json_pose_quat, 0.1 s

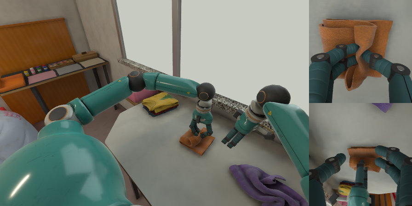R 580 -180 129, 7 34 -94, -99 -9 -11, 49, tips 0 -34 145, 12 32 147, -12 33 147. L 575 -46 45, 0 0 -100, 11 -99 0, 4, tips 0 11 144, 12 -11 145, -12 -10 145. Base. Camera 106 -339 598, 49 67 -56, 77 -64 -8
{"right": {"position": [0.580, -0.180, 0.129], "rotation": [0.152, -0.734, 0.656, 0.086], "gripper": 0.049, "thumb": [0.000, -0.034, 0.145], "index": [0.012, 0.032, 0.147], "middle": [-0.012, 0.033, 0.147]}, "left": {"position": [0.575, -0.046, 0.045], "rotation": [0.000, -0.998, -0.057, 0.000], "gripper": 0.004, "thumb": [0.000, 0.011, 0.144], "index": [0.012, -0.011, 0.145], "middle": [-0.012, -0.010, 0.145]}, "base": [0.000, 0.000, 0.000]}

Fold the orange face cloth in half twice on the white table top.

{"right": {"gripper": 0.050}, "left": {"position": [0.575, -0.049, 0.039], "gripper": 0.000, "thumb": [0.000, 0.004, 0.141], "index": [0.012, -0.005, 0.143], "middle": [-0.012, -0.007, 0.144]}}
